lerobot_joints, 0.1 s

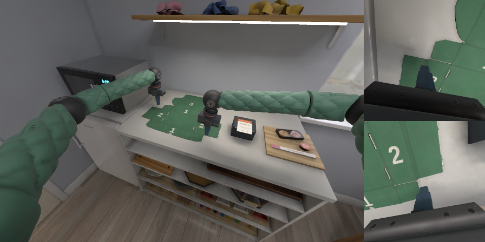R joints 89 44 -98 114 85 -82 94, 696 -140 48, 0 0 -100, -40 -92 0, 0. L joints 82 25 -82 62 82 -90 15, 1003 171 55, -1 -1 -100, -36 -93 1, 0. Torso joints 653. Base. Head 0 38. Camera 153 -1 564, 78 0 -62, 0 -100 0
{"right_j1.pos": 89.3, "right_j2.pos": 44.3, "right_j3.pos": -98.0, "right_j4.pos": 114.5, "right_j5.pos": 85.2, "right_j6.pos": -82.2, "right_j7.pos": 94.0, "right_grip.pos": 0, "left_j1.pos": 81.6, "left_j2.pos": 25.3, "left_j3.pos": -81.6, "left_j4.pos": 62.4, "left_j5.pos": 81.6, "left_j6.pos": -90.5, "left_j7.pos": 15.1, "left_grip.pos": 0, "t1.pos": 653.3, "forward.pos": 0.0, "left.pos": 0.0, "turn_left.pos": 0.0, "pan.pos": 0.0, "tilt.pos": 38.0}

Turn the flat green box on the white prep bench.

{"right_j1.pos": 89.3, "right_j2.pos": 44.3, "right_j3.pos": -98.0, "right_j4.pos": 114.6, "right_j5.pos": 85.2, "right_j6.pos": -82.2, "right_j7.pos": 94.1, "right_grip.pos": 0, "left_j1.pos": 81.7, "left_j2.pos": 21.7, "left_j3.pos": -81.7, "left_j4.pos": 56.1, "left_j5.pos": 80.5, "left_j6.pos": -89.7, "left_j7.pos": 11.0, "left_grip.pos": 0, "t1.pos": 653.3, "forward.pos": -0.1, "left.pos": 0.1, "turn_left.pos": 0.0, "pan.pos": -0.1, "tilt.pos": 38.1}
